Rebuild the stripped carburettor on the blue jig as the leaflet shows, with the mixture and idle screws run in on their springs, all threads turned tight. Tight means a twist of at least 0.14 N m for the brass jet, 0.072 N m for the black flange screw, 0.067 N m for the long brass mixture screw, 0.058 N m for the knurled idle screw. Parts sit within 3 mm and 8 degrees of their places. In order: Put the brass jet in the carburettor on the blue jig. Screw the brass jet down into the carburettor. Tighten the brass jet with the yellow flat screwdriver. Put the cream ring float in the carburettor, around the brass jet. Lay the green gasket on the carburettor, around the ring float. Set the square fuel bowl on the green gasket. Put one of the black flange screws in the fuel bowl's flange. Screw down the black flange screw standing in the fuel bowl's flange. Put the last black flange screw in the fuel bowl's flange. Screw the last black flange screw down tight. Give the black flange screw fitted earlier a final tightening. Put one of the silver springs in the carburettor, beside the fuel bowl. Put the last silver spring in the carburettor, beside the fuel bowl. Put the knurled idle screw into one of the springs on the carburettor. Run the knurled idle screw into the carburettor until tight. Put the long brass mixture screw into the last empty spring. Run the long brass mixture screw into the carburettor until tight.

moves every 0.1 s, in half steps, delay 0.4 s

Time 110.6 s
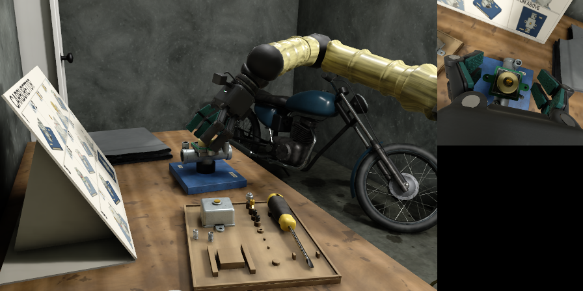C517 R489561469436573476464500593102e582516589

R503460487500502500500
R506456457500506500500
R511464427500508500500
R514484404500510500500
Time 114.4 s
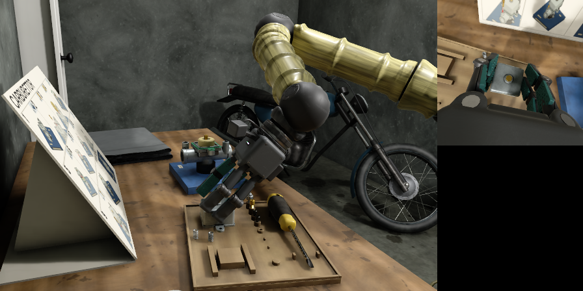C517 R497575412433573490486500599055e538502535

hold
hold
hold
R500482508
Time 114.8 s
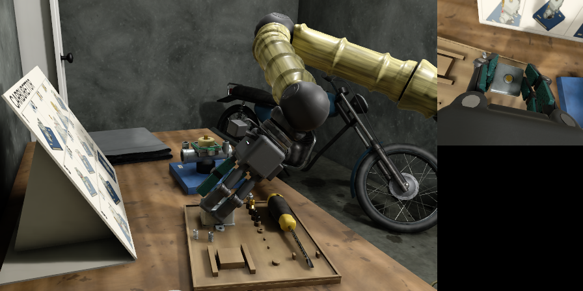C517 R497575412433573490486500599055e538502535

R498462519500498500500e517490529
R497448540500496500500
R493444563500492500500
R492442580500490500500
R491440591498490500500
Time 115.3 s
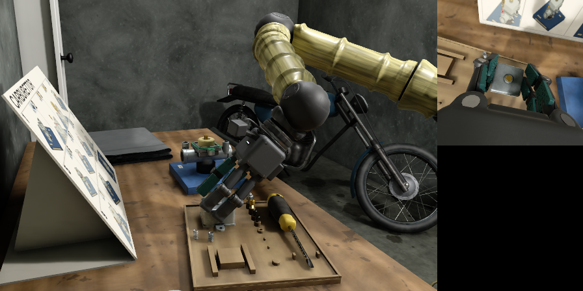C517 R497574413432573490486500599055e539502535

R490442595500490500500
R490448597500490500500e579516598
R489452599500490500500e580526594
R487456602500490502500
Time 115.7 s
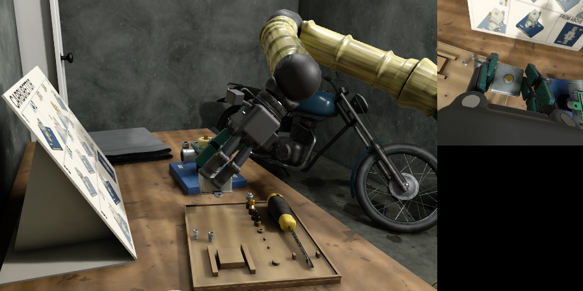C517 R496562425433573487481500598055e549499551

R488466597500490502500
R490476589500490500500
R492494570500492500500
R494514551
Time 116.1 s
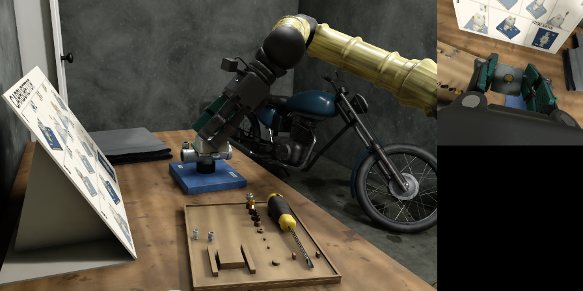C517 R493550447434573481473501596055e566502573

R496526526502498500500
R499530506
R500532500
R500528500
